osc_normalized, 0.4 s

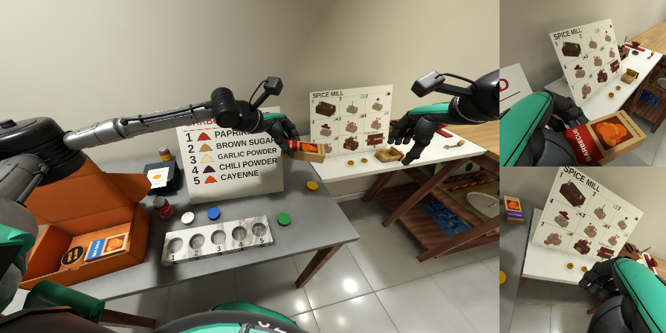R 505 -258 281, -1 0 -100, 100 -1 -1, 65, tips 15 6 124, 21 87 126, 4 86 125, -12 87 122, -27 89 109. L 496 -3 255, -6 -66 -75, -99 12 -2, 49, tips 15 -15 124, 21 -80 125, 4 -78 125, -13 -76 122, -28 -75 109. Base. Head 14 41. Camera 103 18 537, 70 18 -69, 24 -97 -1

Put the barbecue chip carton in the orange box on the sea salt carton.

[0.000, 0.000, 0.000, 0.000, 0.000, 0.000, -0.36, 0.000, 0.000, 0.000, 0.000, 0.000, 0.000, 0.000, 0.000, 0.000, 0.000, 0.000, 0.000, 0.000, 0.000, 0.000, 0.000, 0.000, 0.000, 0.000, 0.000, 0.000, 0.28, 0.000, 0.000, 0.000, 0.000, 0.000, 0.000, 0.000, 0.000, 0.000, 0.000, 0.000, 0.000, 0.000, 0.000, 0.000, -0.348, 0.389, 0.207, 0.000, 0.000]
